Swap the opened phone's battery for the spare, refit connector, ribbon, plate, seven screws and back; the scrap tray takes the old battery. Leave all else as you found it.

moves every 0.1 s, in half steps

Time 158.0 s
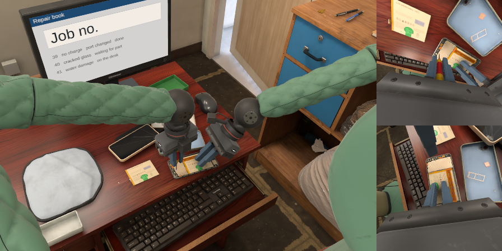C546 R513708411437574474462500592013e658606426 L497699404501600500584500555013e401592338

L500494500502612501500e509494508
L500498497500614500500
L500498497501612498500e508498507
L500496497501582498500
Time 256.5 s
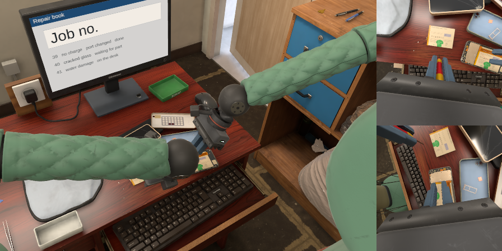C546 R509699411446581477459499591013e647597431 L483696389473591532590511543013e388607323

R564514524487510521500 L567488582432544462500e526548525
R536526504491506513500 L573496581442558469500e553520559
R505530488496502507500 L576502574460574479500e565512572
R489524482 L562512554479578487500e558512561
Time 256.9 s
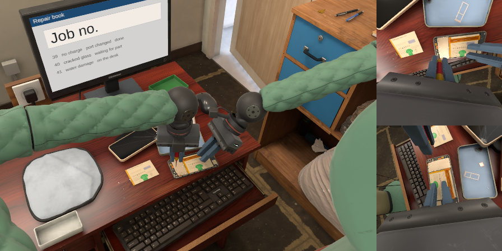C546 R515704412438574475462500593013e660603426 L497696404497600503600503503013e397613332

L536516529494568495500
L515510510501546498500
L506504500500522500500
hold
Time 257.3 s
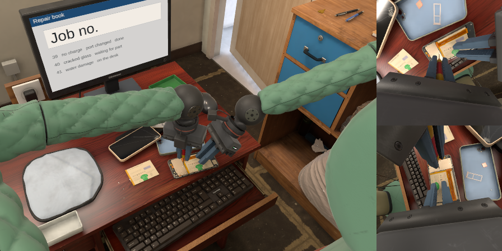C546 R514705411438574475462500593013e659603426 L502699408500600500595500468013e402614337

L500498497500500500500
hold
hold
hold
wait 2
